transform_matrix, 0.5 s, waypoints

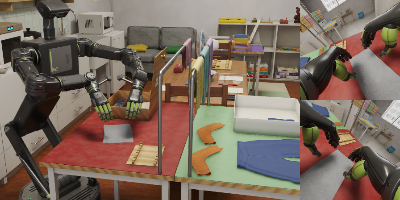R 517 -85 882, 25 12 -96, 84 -53 15, 49, tips 14 15 124, 21 79 125, 4 79 125, -12 80 121, -27 81 109. L 587 -11 883, -10 -26 -96, -58 80 -16, 50, tips 15 -14 124, 21 -79 125, 4 -80 125, -12 -79 121, -28 -82 109. Base. Camera 1706 -1409 1527, -55 78 -30, 82 57 -1
right matrix: 0.489 0.836 0.248 0.517 0.842 -0.527 0.118 -0.085 0.229 0.151 -0.962 0.882; gripper: 0.049; thumb: 0.014 0.015 0.124; index: 0.021 0.079 0.125; middle: 0.004 0.079 0.125; ring: -0.012 0.080 0.121; little: -0.027 0.081 0.109
left matrix: -0.809 -0.579 -0.096 0.587 -0.542 0.800 -0.257 -0.011 0.226 -0.155 -0.962 0.883; gripper: 0.050; thumb: 0.015 -0.014 0.124; index: 0.021 -0.079 0.125; middle: 0.004 -0.080 0.125; ring: -0.012 -0.079 0.121; little: -0.028 -0.082 0.109
base: 0.000 0.000 0.000

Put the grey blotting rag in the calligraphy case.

right matrix: 0.489 0.836 0.248 0.517 0.842 -0.527 0.116 -0.085 0.228 0.152 -0.962 0.882; gripper: 0.050; thumb: 0.015 0.015 0.124; little: -0.027 0.082 0.109
left matrix: -0.809 -0.579 -0.096 0.588 -0.542 0.800 -0.258 -0.011 0.226 -0.157 -0.961 0.882; gripper: 0.051; ring: -0.012 -0.080 0.121
base: -0.008 0.057 -0.112
